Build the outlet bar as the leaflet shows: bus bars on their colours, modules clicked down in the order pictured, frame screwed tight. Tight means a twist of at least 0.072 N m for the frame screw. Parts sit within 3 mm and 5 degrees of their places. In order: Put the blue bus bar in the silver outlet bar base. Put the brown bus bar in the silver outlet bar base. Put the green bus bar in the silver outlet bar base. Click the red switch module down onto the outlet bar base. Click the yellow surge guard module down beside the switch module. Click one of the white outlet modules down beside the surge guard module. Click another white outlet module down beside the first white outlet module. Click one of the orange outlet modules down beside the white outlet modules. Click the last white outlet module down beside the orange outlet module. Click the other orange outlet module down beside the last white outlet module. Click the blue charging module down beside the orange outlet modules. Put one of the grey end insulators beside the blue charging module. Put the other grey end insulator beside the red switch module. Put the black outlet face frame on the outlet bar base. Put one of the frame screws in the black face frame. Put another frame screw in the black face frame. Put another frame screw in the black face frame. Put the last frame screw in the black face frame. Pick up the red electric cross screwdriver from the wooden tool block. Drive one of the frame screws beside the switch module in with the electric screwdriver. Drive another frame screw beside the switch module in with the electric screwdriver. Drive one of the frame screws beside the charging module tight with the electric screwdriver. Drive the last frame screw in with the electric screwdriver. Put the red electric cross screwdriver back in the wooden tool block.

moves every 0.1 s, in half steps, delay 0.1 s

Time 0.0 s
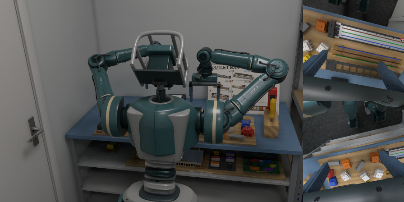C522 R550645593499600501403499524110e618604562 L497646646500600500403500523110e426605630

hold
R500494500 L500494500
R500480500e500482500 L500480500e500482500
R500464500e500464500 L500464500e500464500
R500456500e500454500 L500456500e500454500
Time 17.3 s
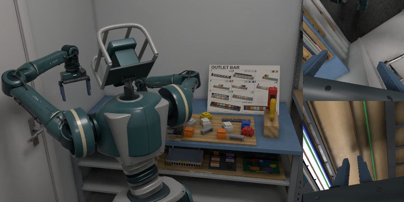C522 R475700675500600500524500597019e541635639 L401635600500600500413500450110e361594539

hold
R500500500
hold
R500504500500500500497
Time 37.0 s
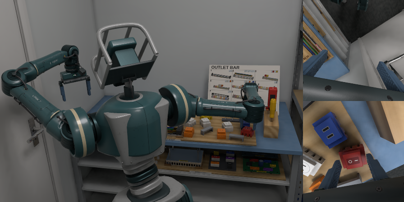C522 R613701624500600500583500445052e594642550 L401635600500600500413500450110e361594539

R500506500500500500460
R500500502500500500460
R500500500500500500490
R500500500500500500490
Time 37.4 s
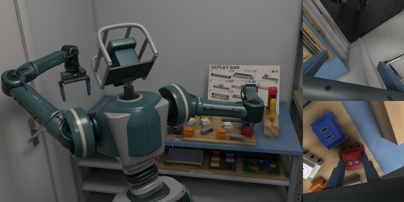C522 R613702624500600500583500445037e594642551 L401635600500600500413500450110e361594539

R500492500500500500490
R502456500e500496500
R493420502500498500500
R452424509500488500500
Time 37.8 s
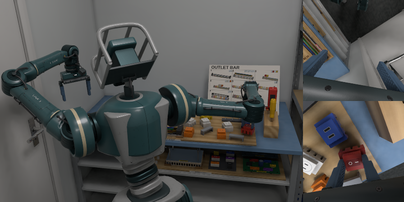C522 R612693624500600500583500445037e594641550 L401635600500600500413500450110e360594539

R407452516500476500500
R383478522500466500500e502498515
R377492522500462502500e504504526
R372500523500460502500e505502538
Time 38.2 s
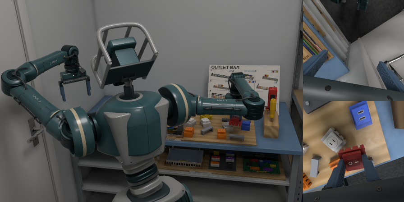C522 R591686628501600500593500464037e594639553 L401636600500600500413500450110e361594539

R372500523500460502500e505502545
R372500523500460502500e503502561
R373502521500462502500
R375502522500462500500
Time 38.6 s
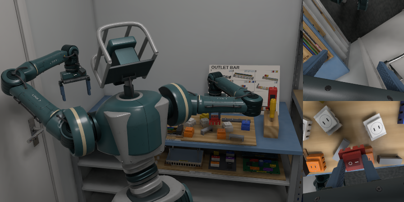C522 R564686633500600500600500492037e595639565 L401635600500600500413500450110e360593539

R375500522500460500500
R374500524500460502500e486496604
R374500524500462502500e476498611
R376500524500462502500
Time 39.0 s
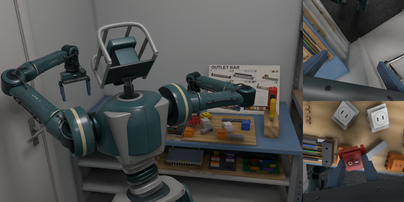C522 R537687638501600500598499520037e592637587 L401636600500600500413500450110e360594539

R377500522500460502500
R377500522500460502500
R377500522502462500500
R376500524502462500500
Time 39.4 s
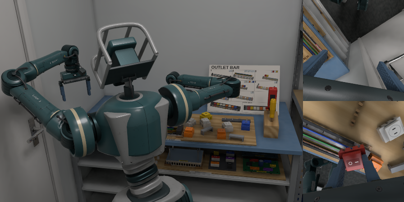C522 R511687643500600500588500548037e580635612 L401635600500600500413500450110e360594539

R376500524500462500500
R376500524500462502500
R376500524500460502500e392490576
R376500524502460500500e389486565
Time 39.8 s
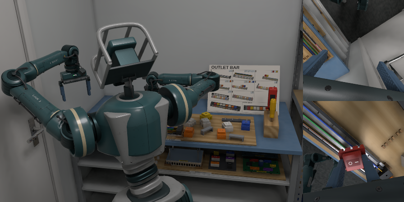C522 R485687648500600499571500570037e558634631 L401635600500600500413500450110e360594539

R376500524502460500500
R376500524501462502500
R376498526501462502500
R380500527502462500500
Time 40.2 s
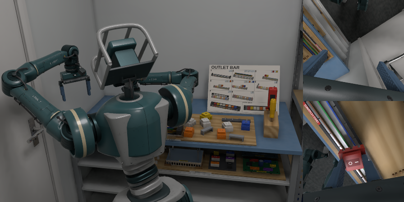C522 R462687652500600500552500586037e539633639 L401635600500600500413500450110e361594539

R382502526502462500500
R393508522501468502500
R410514521501474502500
R432526518502484500500
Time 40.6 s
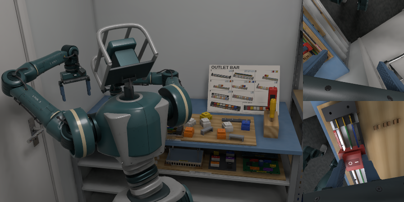C522 R436688657500600500526500596037e510634642 L401635600500600500413500450110e361594539

R453534515
R477524511
R494508507
R501500502
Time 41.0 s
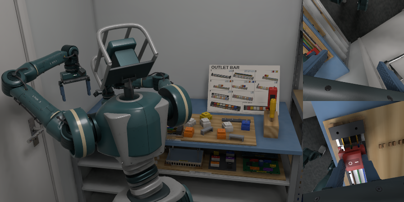C522 R429693659500600500524500597037e502636641 L401635600500600500413500450110e361594539

hold
hold
R500504500
R500508498
R500510498
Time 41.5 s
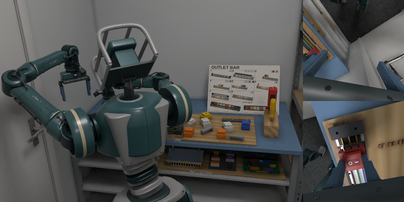C522 R429693659500600500524499597037e503636641 L401635600500600500413500450110e361594539

R500510500
R500512500
R500512500
R500512500
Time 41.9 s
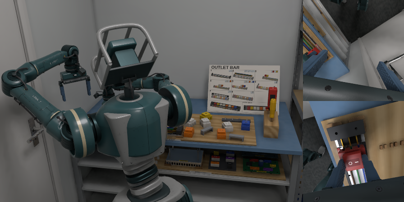C522 R429696659500600500524499597037e503638641 L401635600500600500413500450110e361594539

R500510500
R500510500
R500512500
R502516500
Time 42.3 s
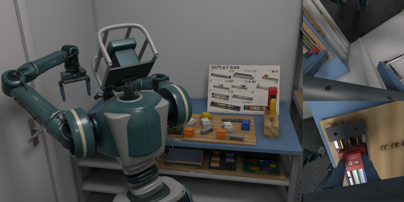C522 R429698658500600501524499597037e502639641 L401635600500600500413500450110e361594539

R501516502
R501520502
R501524502
R501530502
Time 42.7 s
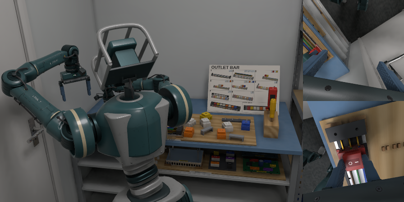C522 R429698659500600500524500597037e502639641 L401635600500600500413500450110e361594539

R501532502
R501534502
R501502502500500500500
hold
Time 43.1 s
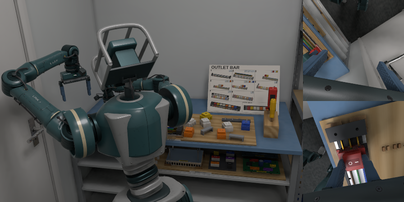C522 R429698658500600500524500597037e502639641 L401635600500600500413500450110e361594539

hold
hold
hold
hold
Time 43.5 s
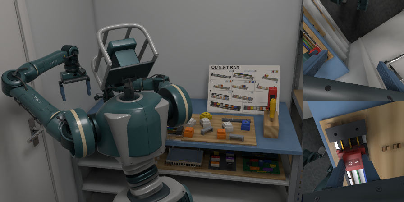C522 R429698658500600500524500597037e503639641 L401635600500600500413500450110e361594539

R500500500
hold
hold
hold
R500500502500500500513
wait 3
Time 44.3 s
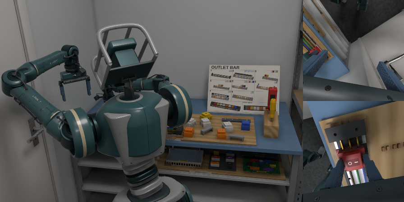C522 R429698659500600500524500597050e503639641 L401635600500600500413500450110e361594539

R500494498
R502480500
R520472503500504500506
R566480508500510500500
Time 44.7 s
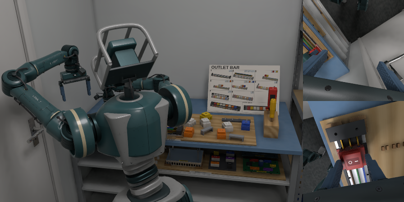C522 R429696659500600500524500597050e504637641 L401635600500600500413500450110e361594539

R608492515500518500500
R628500518498522500500
R628500516498524500500
R628500516498524500500
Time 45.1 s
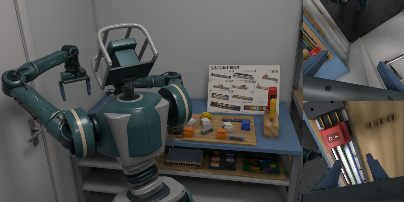C522 R451694662500600500536500593056e528637642 L401635600500600500413500450110e361594539

R628500516500524500500
R628500516500526498500
R628500516499526498500
R628500516498524500500
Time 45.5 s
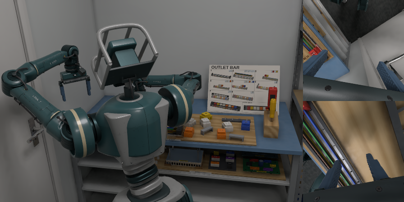C522 R478694665500600501553499585056e551637635 L401635600500600500413500450110e361594539

R628500518500524500500
R626500517500524500500
R626500517499524498500
R628500516499524498500
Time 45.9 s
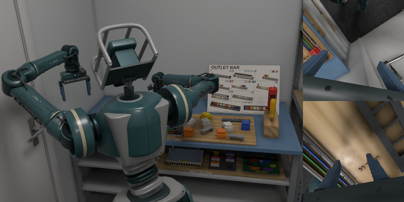C522 R505694669499600500567500574056e569637623 L401635600500600500413500450110e361594539

R628498516500524500500
R626498517500524500500
R625500519500524500500
R624500517500524498500
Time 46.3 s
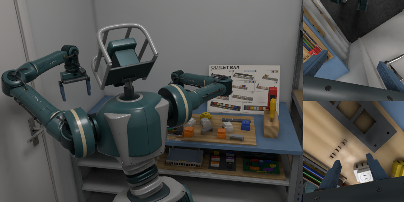C522 R532694672499600500579500561056e580637611 L401635600500600500413500450110e361594539

R618502515500524498500
R606504514500520498500
R592510513500514500500
R574518510500508500500
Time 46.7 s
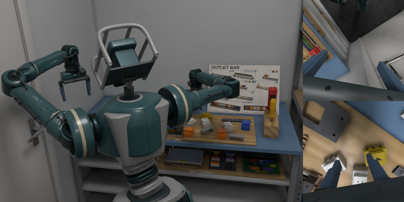C522 R553694675500600500587500549056e584636606 L401635600500600500413500450110e361594539

R552518507
R526510504
R508502502
hold
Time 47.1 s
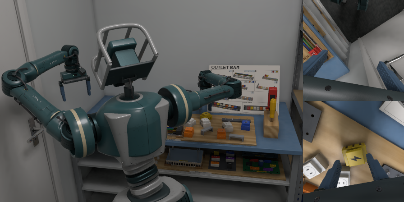C522 R565697677499600500589501546056e585636604 L401635600500600500413500450110e361594539

hold
hold
R504518501500498500500
R508534502500496500460
R506528501500498500460
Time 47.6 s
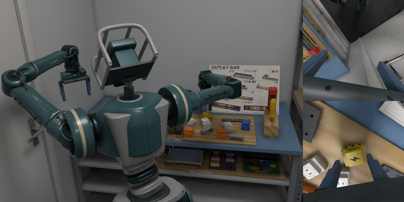C522 R566699677500600500588500547056e585636604 L401635600500600500413500450110e361594539

R502510500500498500460
R500500500500500500460
R500498500500500500490
R500500500500500500490
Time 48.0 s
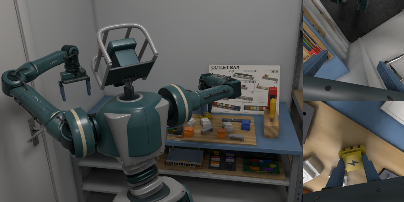C522 R566702677500600500588500548037e585637604 L401635600500600500413500450110e361594539

R500492500500500500490
R500456500
R490418499500498500500
R449424491500492500500
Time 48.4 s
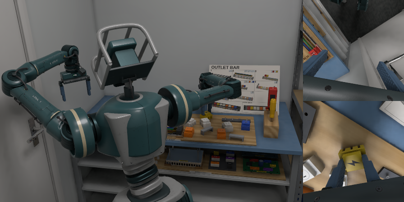C522 R566696677500600500588500548037e585636604 L401635600500600500413500450110e361594539

R403452484500484500500
R375478479500476500500
R368492475500474500500
R368500475498474500500
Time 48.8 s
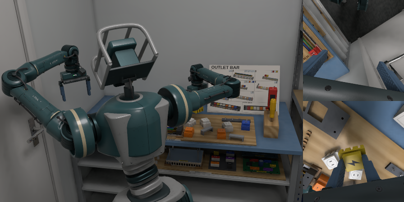C522 R546686674500600501581500559037e582636608 L401635600500600500413500450110e361594539

R368502475498474500500
R368502475500472502500
R368500475500472502500e446500557 Le500500500
R368500477500474502500e437498560
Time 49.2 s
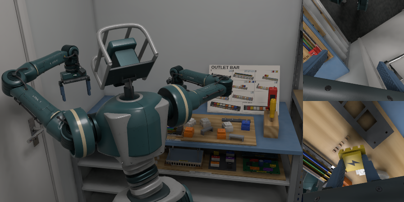C522 R518687668500600500568500574037e573637620 L401635600500600500413500450110e361594539

R368500477500474500500e427502562
R370502475500474500500e419504560
R370500475500474500500e412502556
R370500477500474502500e402504552
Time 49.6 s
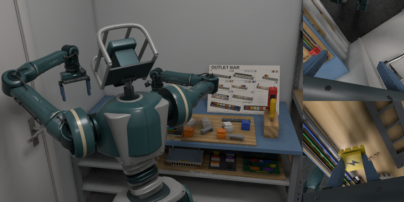C522 R490687663501600500552500585037e556638632 L401635600500600500413500450110e361594539

R368500477500474502500e396502546
R370500477500474502500
R373500478502474500500 L500500500
R385506481502476500500
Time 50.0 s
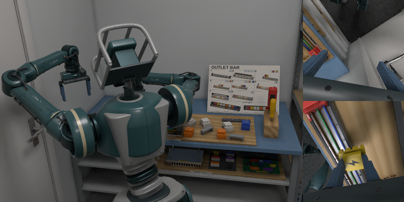C522 R462687658500600499535500594037e532638641 L401635600500600500413500450110e361594539

R401514485502480500500
R425528493
R447536499500496502500
R473526501
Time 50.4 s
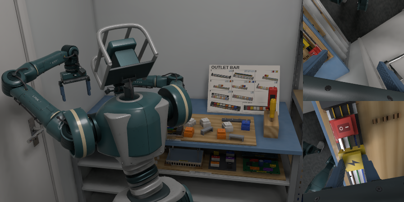C522 R443691656501600500524500597037e516640642 L401636600500600500413500450110e361594539

R491510502
hold
hold
R500500500501500504500
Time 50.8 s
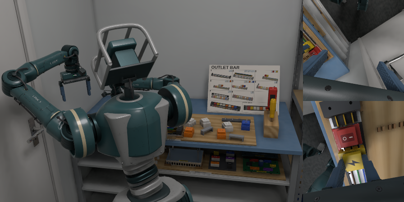C522 R441693656500600500524500597037e515641642 L401635600500600500413500450110e361594539

R498500500505502522500
R498500500510502544500
R500500500513500555500
R496498501510500542500
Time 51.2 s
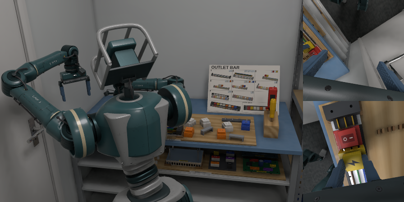C522 R441694656480598505524500597037e530645641 L401635600500600500413500450110e361594539

R494502500505500520500
R496510499
R494514500500500502500
R494516500
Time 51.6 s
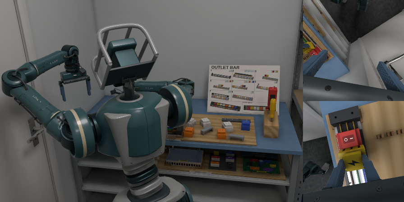C522 R441694656467594508524500597037e534646640 L401635600500600500413500450110e361594539

R494520500
R496524501
R494528500
R494534500
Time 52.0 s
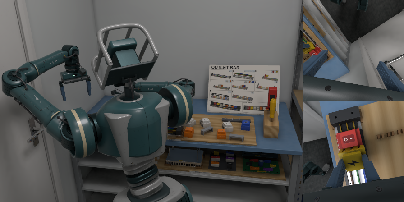C522 R441694656465593509524500597037e535647640 L401635600499600500413500450110e361594539

R497502503500500500500
hold
hold
hold
